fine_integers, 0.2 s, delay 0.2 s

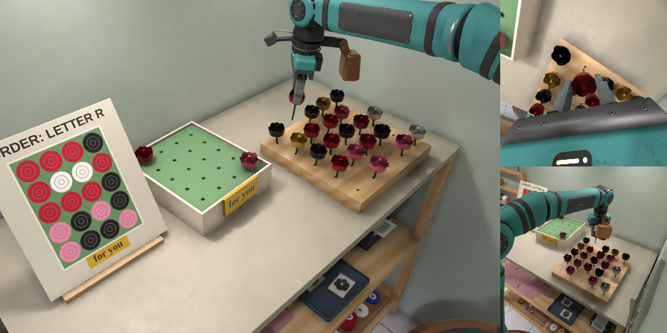R 757 -12 957, 6 6 -100, 77 -64 0, 40. Camera 71 706 1515, 60 -50 -63, -63 -77 1
75659,-1198,95723,-28146,-13115,-1199,4048

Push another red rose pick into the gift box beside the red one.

77019,7705,100512,-28082,-13444,-963,3659
